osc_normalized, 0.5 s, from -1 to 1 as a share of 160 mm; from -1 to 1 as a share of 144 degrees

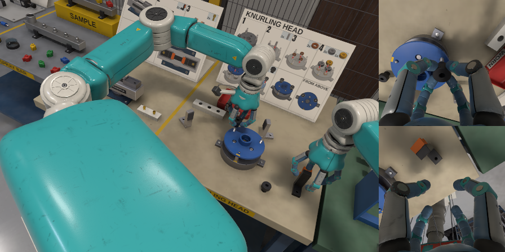R 461 -165 133, -1 -1 -100, -86 -51 1, 50, tips 0 -32 123, 32 0 123, 0 31 123, -32 0 123. L 475 92 110, 1 0 -100, -10 99 -1, 21, tips 0 17 122, 17 0 123, 0 -17 122, -17 0 123. Base. Camera -79 -217 681, 52 47 -72, 76 -64 13

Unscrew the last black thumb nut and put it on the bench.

[0.035, 0.830, -0.057, 0.001, -0.001, -0.019, 0.20, 0.000, 0.000, 0.000, 0.000, 0.000, 0.000, 0.000, 0.000, 0.000, 0.000, 0.000, 0.000, -0.036, 0.659, 0.097, 0.000, 0.000, 0.000, 0.90, 0.000, 0.000, 0.000, 0.000, 0.000, 0.000, 0.000, 0.000, 0.000, 0.000, 0.000, 0.000, 0.000, 0.000, 0.000]
